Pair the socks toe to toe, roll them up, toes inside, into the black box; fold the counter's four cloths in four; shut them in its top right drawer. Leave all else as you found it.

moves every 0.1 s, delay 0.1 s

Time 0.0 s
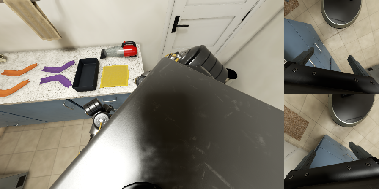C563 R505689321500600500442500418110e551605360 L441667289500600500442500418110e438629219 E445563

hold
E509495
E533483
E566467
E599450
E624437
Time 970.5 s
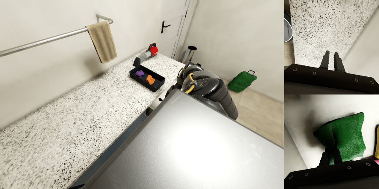C552 R557718363503599511566490574013e575588360 L377597242477587544427454551016e369520159 E452552

R495500494499499501540
R495499494499499501530
R495500494499500501500
R496500496499500501500
R498500497499500501500
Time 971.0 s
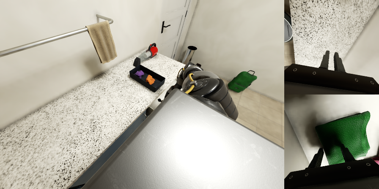C552 R555718360501600509566492575054e574589360 L377597242477587544427454551016e369520159 E452552

hold
hold
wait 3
R500489498502500503500
R501478496503500506500e518481502
R505472497503500506500
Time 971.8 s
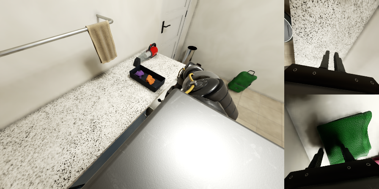C552 R555716359499600510566493575054e576587360 L377598242477587544427454551016e369520159 E452552

R506471499503500504500
R510469501
R511466503501500502500
R512464504
R514463505
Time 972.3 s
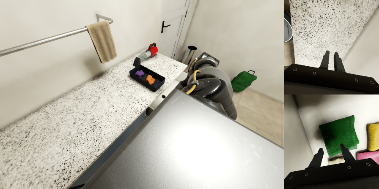C552 R559699359493599514567494574054e589572359 L377597242477587544427454551016e369520159 E452552

R516463508499500500500
R517463511499500499500
R516466512498500498500
R515468512
R514471511499500499500
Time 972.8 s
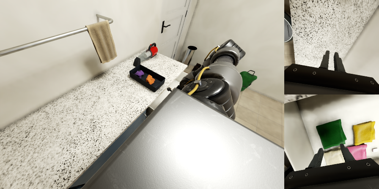C552 R567680363493599513566495575054e602556353 L377597242477587544427454551016e369520159 E452552

R513473509499500499500
R512475508499500499500
R511478508499500499500
R506486505499500499500
hold
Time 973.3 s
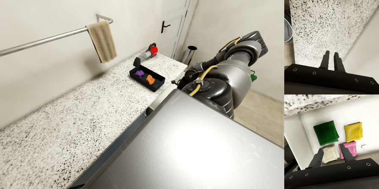C552 R574665369495599511566495575054e611545346 L377597242477587544427454551016e369520159 E452552

hold
R500501501
hold
hold
Re497497502
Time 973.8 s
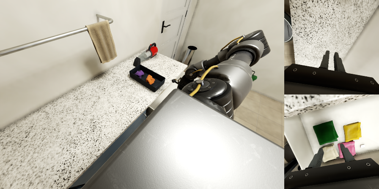C552 R574665369496599510566495575054e611545346 L377597242477587544427454551016e369520159 E452552

hold
Re495495505 Le500500501
Re493493506
hold
Re495496504
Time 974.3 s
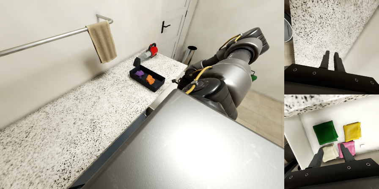C552 R574665369496599510566495575054e609543348 L377597242477587544427454551016e369520159 E452552

hold
Re494495505
hold
Re494495505
hold
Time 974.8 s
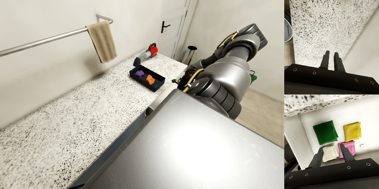C552 R574665369496599510566495575054e607541350 L377597242477587544427454551016e369520159 E452552

Re494495505
Re493493506
Re491494507
hold
R501499499501501500492e493495505
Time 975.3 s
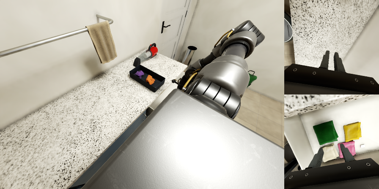C552 R574665369496599510566495575054e603539353 L377597242477587544427454551016e368520159 E452552

R507496498502505500500
R513494495503509500500
R514493495504511500492
R516492494504511500500
R516493494504511500495
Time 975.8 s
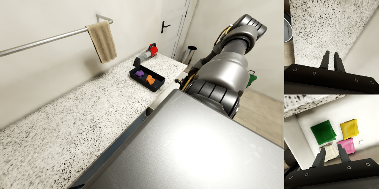C552 R578663367497599515574492567039e601534354 L377598242477587544427454551016e368520159 E452552

R517492495504512500500
R517492494504512499500
R518492494504512499500
R519491493504513500500
R519491493505514500500
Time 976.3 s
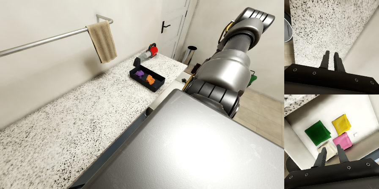C552 R587659364502597522587487548034e600529353 L377598242477587544427454551016e369520159 E452552

R520490493505514500500
R520491492505514500500
R522490492505515499500
R523491492505516500500
R526495492505516503500
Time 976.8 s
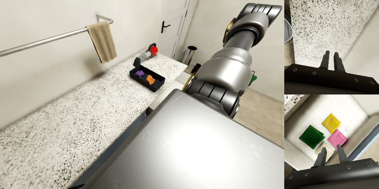C552 R598654361509595530596484522034e600524352 L377598242477587544427454551016e368520159 E452552

R528500493505515505500
R531503493506515506500
R533505493506515507500
R533505493506516508500
R533504493506516508500
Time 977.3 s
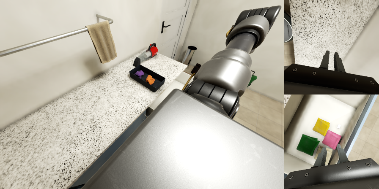C552 R614653357510593536599492492034e603528350 L377597242477587544427454551016e368520159 E452552

R533504493506516507500
R533505493506516507500
R533505493506516507500
R533504493505515507500
R533504493505515507500
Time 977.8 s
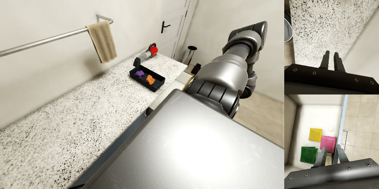C552 R631656353509590543593509463034e607540349 L377598242477587544427454551016e369520159 E452552

R532505493506515507500
R529506494506515507500
R526509494505513508500
R515520495504509510500
R505530495504506513500
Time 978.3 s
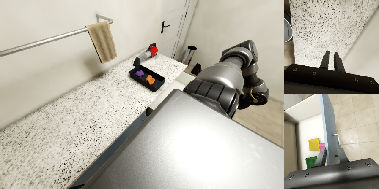C552 R647659350508587548577525442034e610556346 L377598242477587544427454551016e369520159 E452552

R499534495504504514500
R498533495504503513500
R499532496504503512500
R499529496504503512500
R498524497506502509500
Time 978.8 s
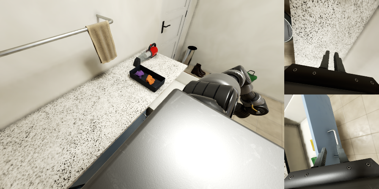C552 R648676348491584554563547438034e615579333 L377597242477587544427454551016e368520159 E452552

R497519498509500507500
R496517498511499506500
R496516497511499505500
R498514497510499504500
R499512498509499503500e501526445
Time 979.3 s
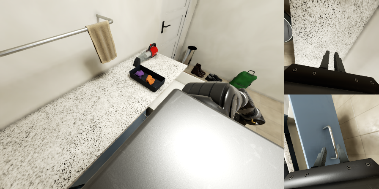C552 R646687346479573565555564446034e619595311 L377597242477587544427454551016e368520159 E452552

R498507499507499502500e499518459
hold
hold
hold
hold
